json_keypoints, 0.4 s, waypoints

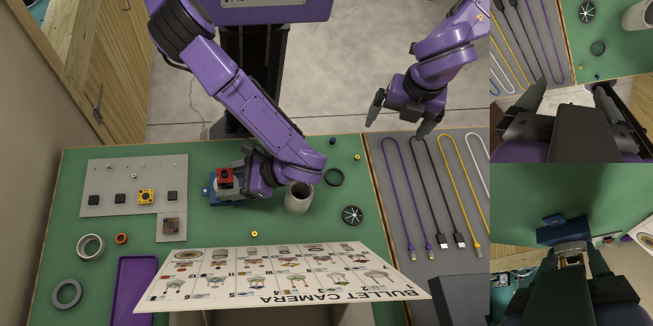R 491 -111 46, -14 -77 -62, 98 -19 1, 57. L 440 253 174, 0 0 -100, -39 -92 0, 94. Base. Camera 833 -86 796, -46 3 -89, 6 100 0
{"right": {"points": [507.6, -18.3, 120.5, 452.8, -103.7, 45.9, 528.3, -118.0, 46.3]}, "left": {"points": [440.2, 252.2, 294.1, 418.5, 200.0, 173.9, 462.5, 305.2, 174.3]}, "base": [0.0, 0.0, 0.000]}

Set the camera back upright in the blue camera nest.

{"right": {"points": [507.9, -18.1, 116.5, 457.3, -104.4, 42.2, 523.3, -117.0, 42.2]}, "left": {"points": [440.5, 251.8, 294.5, 418.9, 199.5, 174.3, 462.8, 304.7, 174.7]}, "base": [-0.1, 0.0, 0.000]}
